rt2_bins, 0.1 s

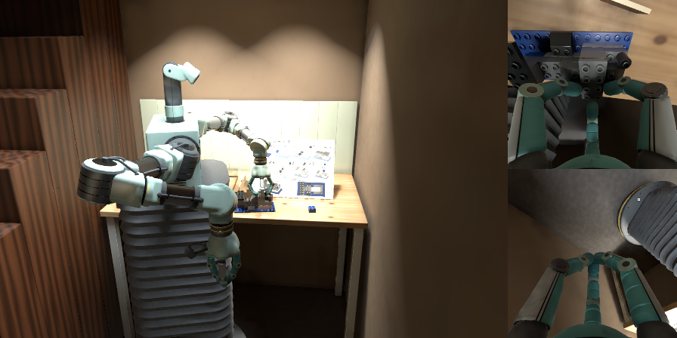R 149 -518 170, 1 -1 -100, 14 99 0, 0, tips 0 -6 146, 7 6 146, -6 6 147. L 373 234 72, -1 -18 -98, 90 42 -8, 30, tips 0 26 132, 21 -13 133, -16 -9 131. Base. Camera 107 -1402 810, 13 93 -34, 99 -14 -1

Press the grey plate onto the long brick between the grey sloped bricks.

0 128 128 128 128 128 128 255 128 128 128 128 128 128 128 128 128 128 127 128 128 128 128 228 128 128 128 128 128 128 128 128 128 128 128 128
